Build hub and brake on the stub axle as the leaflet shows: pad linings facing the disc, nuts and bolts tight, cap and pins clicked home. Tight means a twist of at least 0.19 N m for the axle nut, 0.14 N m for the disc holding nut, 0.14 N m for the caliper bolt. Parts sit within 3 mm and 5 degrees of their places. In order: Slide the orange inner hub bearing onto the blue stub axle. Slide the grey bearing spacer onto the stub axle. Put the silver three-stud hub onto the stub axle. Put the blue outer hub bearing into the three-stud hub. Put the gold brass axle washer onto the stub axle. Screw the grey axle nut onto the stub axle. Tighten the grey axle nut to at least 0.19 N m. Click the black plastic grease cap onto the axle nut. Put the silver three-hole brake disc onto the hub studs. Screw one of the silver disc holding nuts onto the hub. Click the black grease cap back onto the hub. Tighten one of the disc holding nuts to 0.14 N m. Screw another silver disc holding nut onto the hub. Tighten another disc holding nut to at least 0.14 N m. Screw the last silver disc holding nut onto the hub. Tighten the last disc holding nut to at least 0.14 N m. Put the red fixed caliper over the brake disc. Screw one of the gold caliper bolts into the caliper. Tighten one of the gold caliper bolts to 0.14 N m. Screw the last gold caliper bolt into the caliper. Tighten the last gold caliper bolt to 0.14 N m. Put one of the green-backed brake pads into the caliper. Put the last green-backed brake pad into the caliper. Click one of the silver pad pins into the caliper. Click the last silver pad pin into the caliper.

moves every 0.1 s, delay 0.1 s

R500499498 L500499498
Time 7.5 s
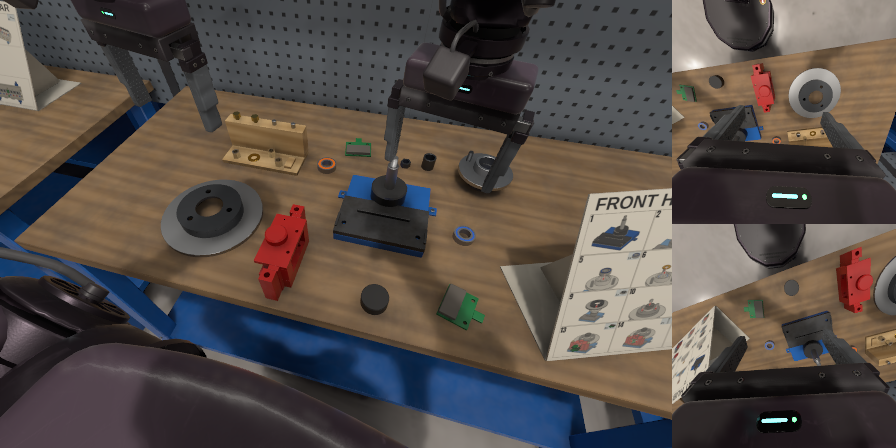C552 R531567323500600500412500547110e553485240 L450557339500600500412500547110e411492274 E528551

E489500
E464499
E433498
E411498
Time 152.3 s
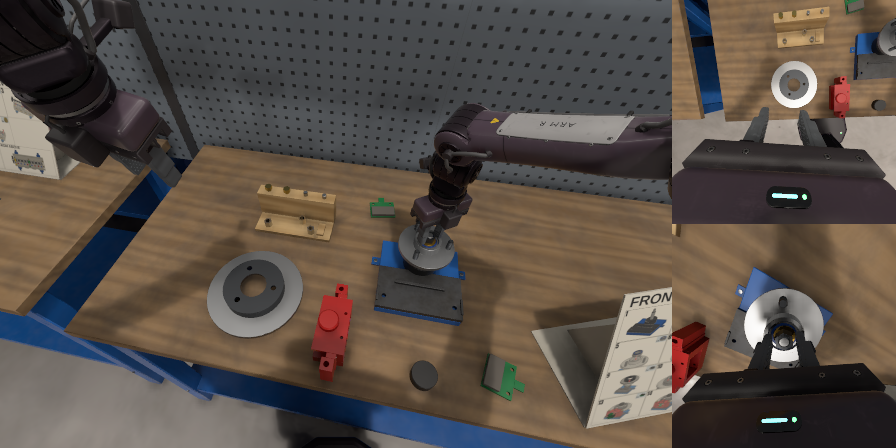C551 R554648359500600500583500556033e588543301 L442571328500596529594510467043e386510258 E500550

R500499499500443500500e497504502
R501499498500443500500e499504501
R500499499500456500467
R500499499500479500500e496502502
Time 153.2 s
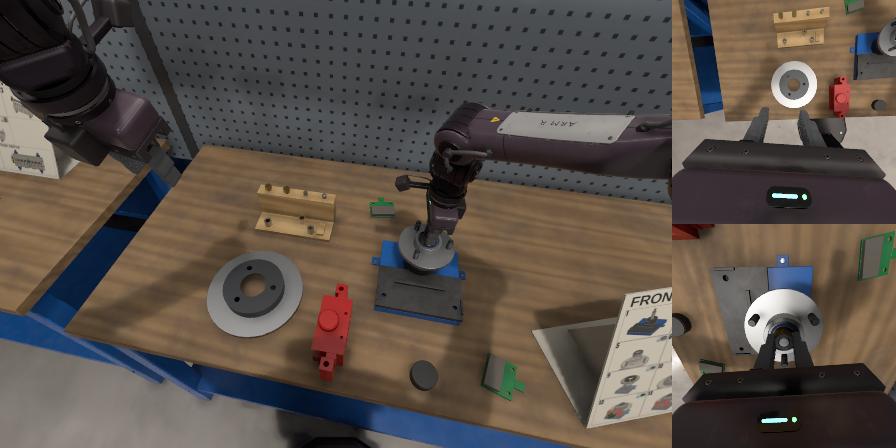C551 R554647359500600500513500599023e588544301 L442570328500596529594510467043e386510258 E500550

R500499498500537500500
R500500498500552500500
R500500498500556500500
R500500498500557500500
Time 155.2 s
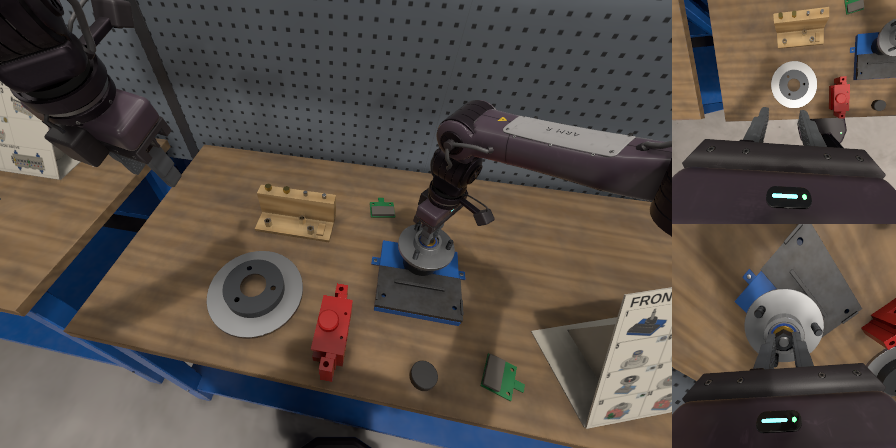C551 R554648359500600500412500452023e591553300 L442571327500596529594510467043e386511258 E500550

R500499499500558500500e496501503
R500499499500557500500
R500499499500557500500e498509500
R500499499501544500500
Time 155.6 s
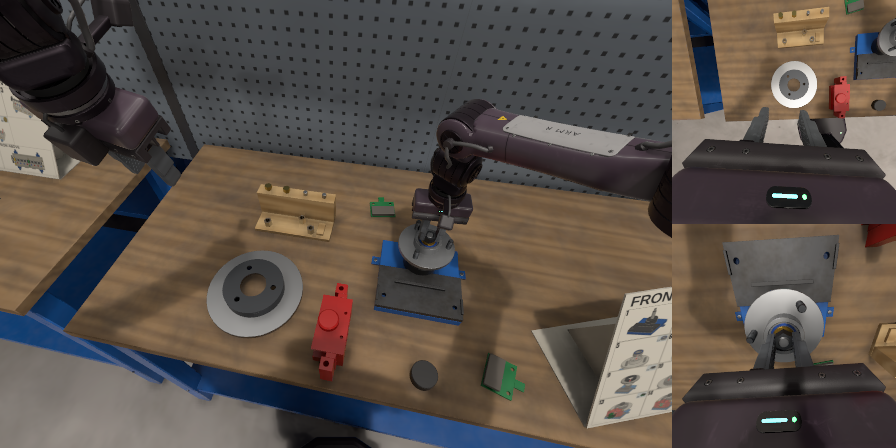C551 R554647359500600500407500537023e592554300 L442570328500596529594510467043e386510258 E500550

R500499498501521500500
L500500498
hold
R500499498500500500500
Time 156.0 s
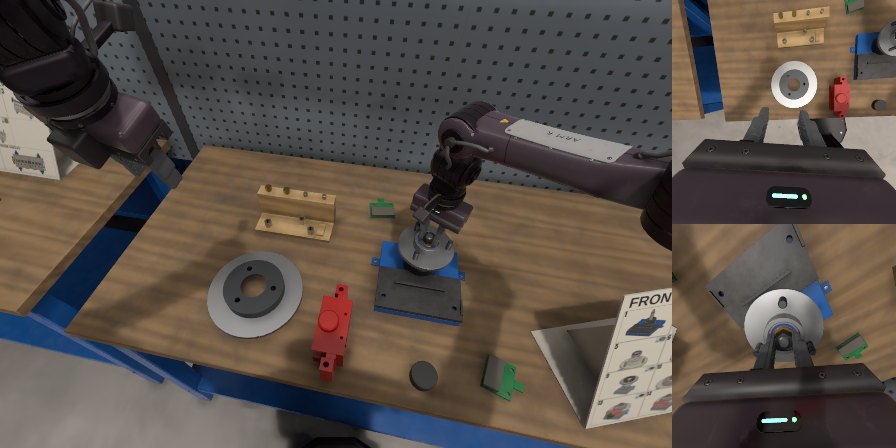C551 R554648359500600500422500563023e592556299 L442571327500596529594510467043e386511258 E500550

hold
hold
R500499499500500500510
hold
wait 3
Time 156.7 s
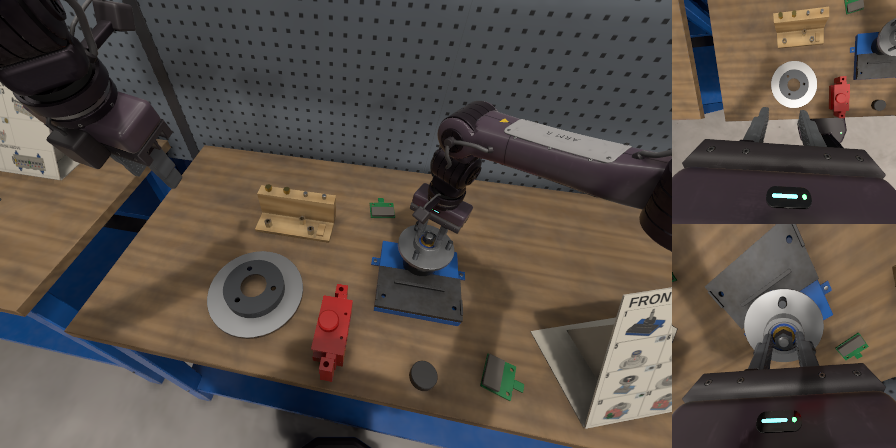C551 R554648359500600500422500563033e592556300 L442571328500596529594510467043e386511259 E500550

hold
R501500498500487500500
R501499498500464500500e496492501
R500499498500448500500
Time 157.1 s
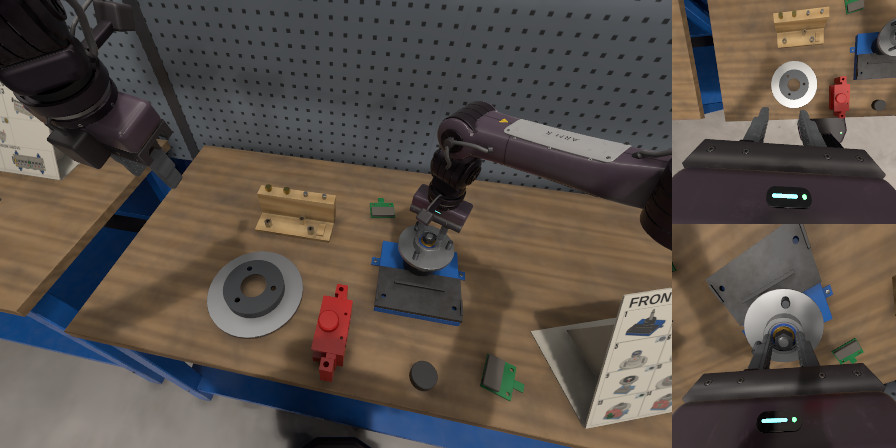C551 R554648359500600500409500541033e592554300 L442571328500596529594510467043e386511258 E500550

R500499499500443500500
R500499499500443500500e494488504
R500499499500443500500
R500499499500443500500
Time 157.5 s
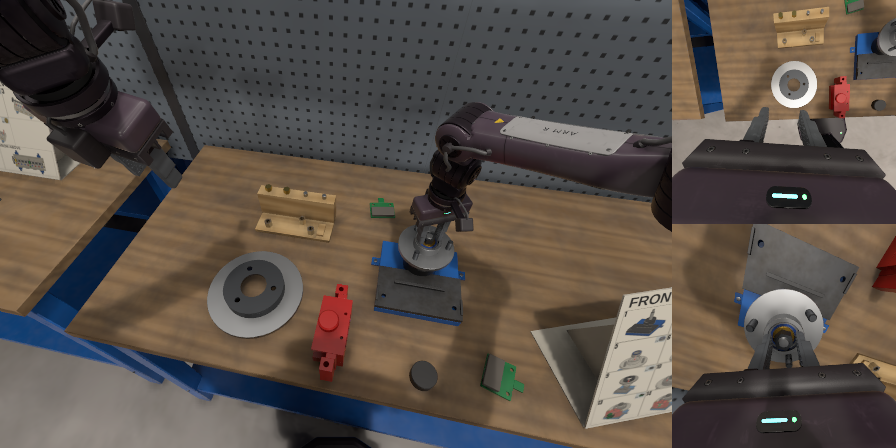C551 R554649359500600500410500457033e590550301 L442572328500596529594510467043e386511259 E500550

R501500498500443500500e491487503
R501499499500443500500
R501498499500443500500e494494502
R500499498501443500500
